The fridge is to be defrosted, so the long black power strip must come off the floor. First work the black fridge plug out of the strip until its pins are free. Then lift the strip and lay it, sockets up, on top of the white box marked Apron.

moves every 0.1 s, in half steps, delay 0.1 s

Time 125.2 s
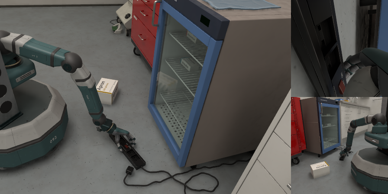C537 R491774479534574442584504555056t515514625i522584625m504585625e420649497

R502440504
R497434510500498500500
R493426515
R492424519500496500500
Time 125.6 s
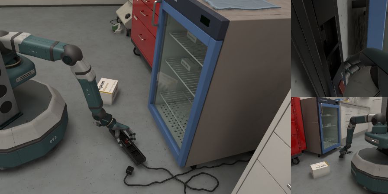C537 R490763481535574442583504555056t515514625i522584625m504585625e421637497

R493434518
R494448513500498500500
R496470507
hold
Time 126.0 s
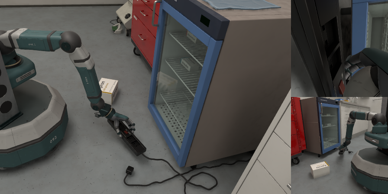C537 R489749485536574443582504557056t515514625i522584625m504585625e420622500

R498498499
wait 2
R500498497498500499500
R494492513498498499500
R482482543500492500500
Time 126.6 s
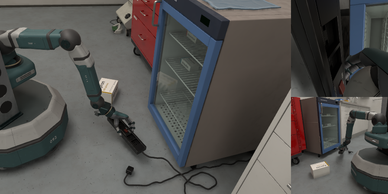C537 R488748485536574443582504558056t515514625i522584625m504585625e420621500

R473474566500488500500
R467470582500484500500
R465470591498482499500
R464472592498482499500
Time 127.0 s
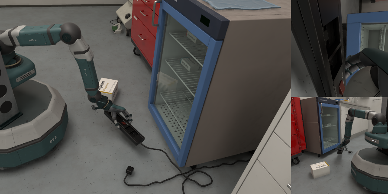C537 R483743499541574447576504565056t515514625i522584625m504585626e419615507

R464476595500482500500
R463478597500480500500
R461482598500480500500
R464484598500478500500
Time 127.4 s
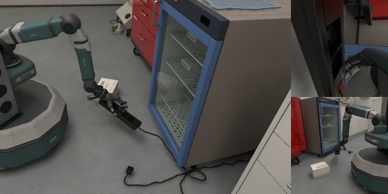C537 R476738520549574453566504575056t516514625i522584625m504585626e416609519

R463488600500478500500
R462488601500478500500
R460492603500476500500
R459496604501476498500
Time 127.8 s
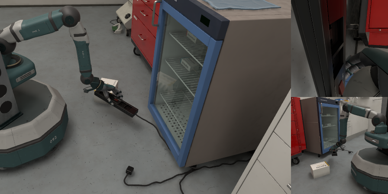C537 R468736541555574462553505585055t518514625i522584625m504584626e413605532

R458498606501476498500
R459498607500476500500
R458496609500474500500
R457496610501474498500
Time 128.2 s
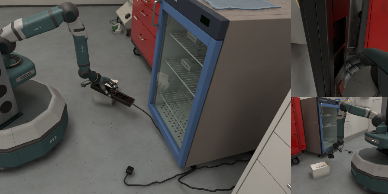C537 R461736562561574471538505592055t520514625i522584625m504583626e408605544

R457498610501476498500
R458500606501476498500t499551480m502481495
R459506599501476498500
R463512587503480500500
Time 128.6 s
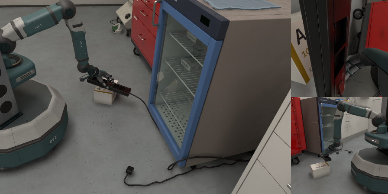C537 R453736585565574482521505598055t520514625i522584625m504583626e402606556

R468520575503482500500
R471524565503484500500
R476526556503486500500t498550480i498464491m500481495
R480528546502488501500
